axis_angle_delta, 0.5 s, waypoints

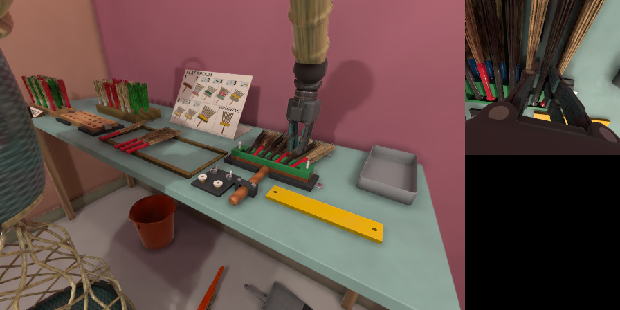R 770 -406 78, 0 0 -100, 5 -100 0, 19. Base. Camera 175 -690 355, 65 62 -45, 70 -72 2

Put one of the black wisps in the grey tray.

position: -0.1 -0.2 0.0; rotation: 0.20 -0.19 0.96 0.2
